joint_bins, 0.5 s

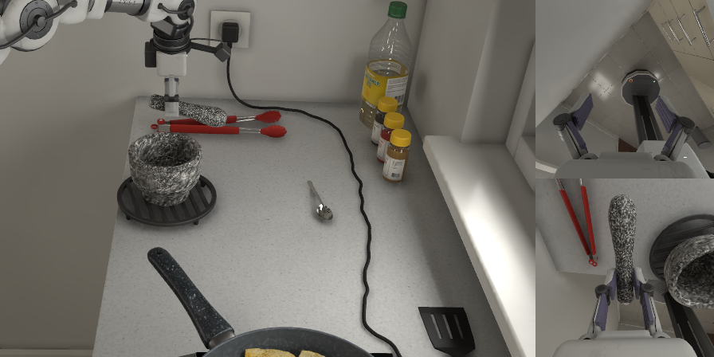R joints 114 -4 41 8 -66 43, 760 -183 129, 10 11 -99, -67 -73 -15, 26. L joints 155 0 87 0 -67 0, 564 248 304, 0 0 -100, 0 -100 0, 96. Torso joints 688. Camera -113 -1137 834, 65 52 -56, 66 -75 7

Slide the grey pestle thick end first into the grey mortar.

131 150 100 171 55 136 0 128 128 128 128 128 128 255 128
